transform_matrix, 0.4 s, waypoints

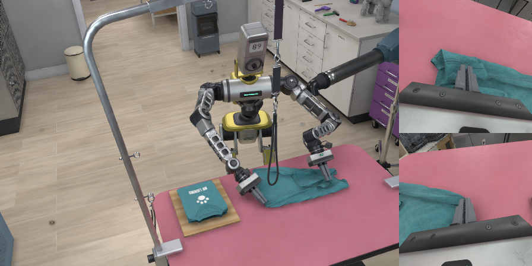R 707 -38 925, 68 56 -47, 63 -78 0, 3. L 617 275 943, 73 23 -65, 30 -95 0, 4. Base. Camera 1963 -279 2189, -82 -1 -57, 5 100 -8
right matrix: 0.366 0.630 0.685 0.707 0.298 -0.776 0.555 -0.038 0.882 0.001 -0.472 0.925; gripper: 0.003
left matrix: 0.619 0.301 0.726 0.617 0.197 -0.954 0.228 0.275 0.761 0.002 -0.649 0.943; gripper: 0.004
base: 0.000 0.000 0.000

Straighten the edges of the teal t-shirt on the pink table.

right matrix: 0.344 0.713 0.611 0.682 0.344 -0.701 0.624 -0.042 0.874 -0.004 -0.487 0.925; gripper: 0.005
left matrix: 0.639 0.344 0.688 0.593 0.234 -0.939 0.252 0.272 0.733 0.000 -0.681 0.939; gripper: 0.003
base: 0.000 0.000 0.001
